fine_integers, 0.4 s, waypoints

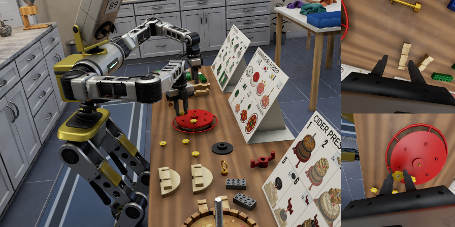R 380 20 863, 0 0 -100, 81 59 0, 27. L 388 345 887, 0 0 -100, -37 93 0, 55. Base. Camera 688 -1250 1506, -24 86 -44, 97 22 -10
37987,1978,86262,-14242,-27967,46,2746,38819,34545,88654,-5859,30820,-18,5524,0,0,0

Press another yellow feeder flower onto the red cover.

38145,2806,84640,-14120,-28029,46,46,38820,34532,88654,-5859,30823,-31,5524,3,1,0
